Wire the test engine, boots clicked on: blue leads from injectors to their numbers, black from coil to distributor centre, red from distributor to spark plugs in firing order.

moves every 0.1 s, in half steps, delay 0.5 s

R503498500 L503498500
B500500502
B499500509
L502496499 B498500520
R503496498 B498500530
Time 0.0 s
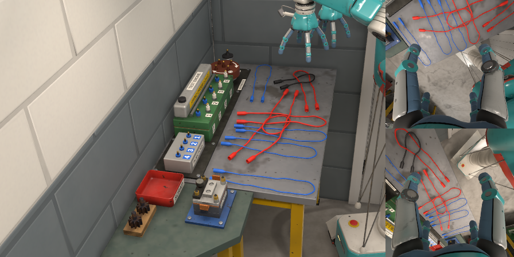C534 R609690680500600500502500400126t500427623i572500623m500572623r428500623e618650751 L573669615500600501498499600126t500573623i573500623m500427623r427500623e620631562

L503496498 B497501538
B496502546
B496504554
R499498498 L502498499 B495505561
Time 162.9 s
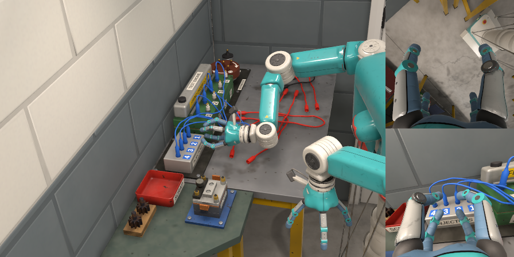C534 R490734604405509530523583550039t500474623i526500623m500526623r474500623e560702649 L557720471500600500504500600126t500573623i573500623m500427623r427500623e604654418

R554496572455514487500
R553496570455516487500
R552498568456518485500
R550498570456520485500
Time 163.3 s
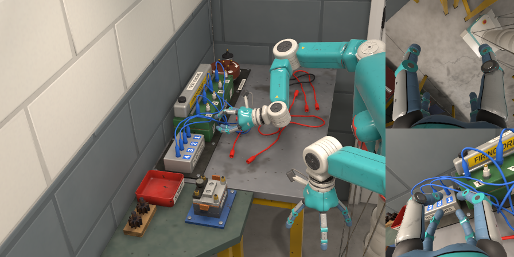C534 R503734620407525528532592522039t500474623i526500623m500526623r474500623e570700669 L557720471500600500504500600126t500573623i573500623m500427623r427500623e604654418

R549498571456520485500
R549498568456522485500
R549500568457526483500
R549500568458528481500
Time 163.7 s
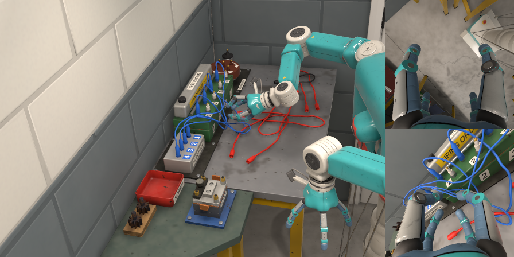C534 R515734635414543526541590486039t500474623i526500623m500526623r474500623e585695686 L557720471500600500504499600126t500573623i573500623m500427623r427500623e604654418

R549500568461528482500
R548500569462530483500
R548502569463532481500
R548502569464534479500
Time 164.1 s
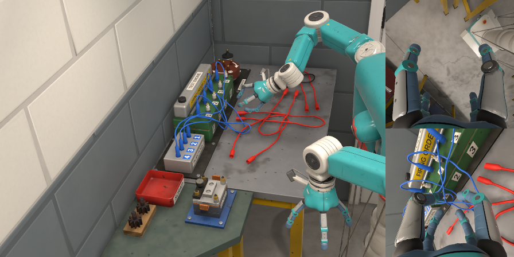C534 R526735650423560522545575451039t500474623i526500623m500526623r474500623e603686697 L557720471500600500504500600126t500573623i573500623m500427623r427500623e604654418

R548502569467534480500
R549502571470534480500
R549504571471536479500
R549506571474536479500
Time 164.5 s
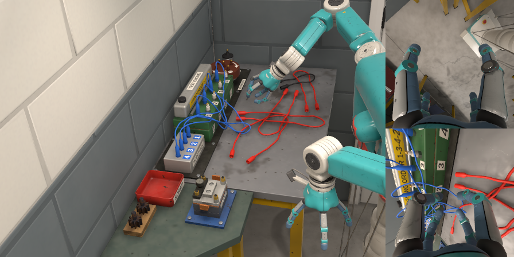C534 R537736665437576517539550423039t500474623i526500623m500526623r474500623e621673701 L557720471500600500504500600126t500573623i573500623m500427623r427500623e604654418

R550506572474536479500
R551508574477536480500
R552510576479536479500
R552512576481534479500
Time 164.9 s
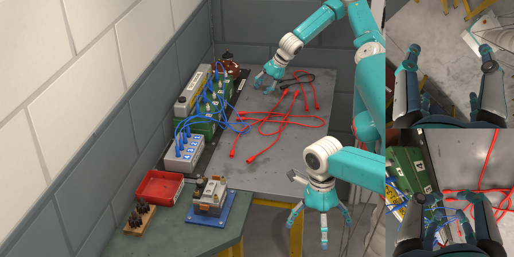C534 R548737680452587511522524405039t500474623i526500623m500526623r474500623e634663699 L557720471500600500504500600126t500573623i573500623m500427623r427500623e604654418

R554514577484532479500
R555520579488530481500
R554526577489528483500
R549534571491524484500
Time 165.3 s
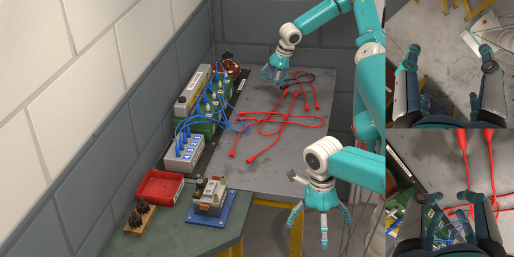C534 R559739696468595505497504400039t500474623i526500623m500526623r474500623e641658697 L557720471500600500504500600126t500573623i573500623m500427623r427500623e604654418

R540538560493518488500
R526536538497512492500
R512528519499506496500
R504516505
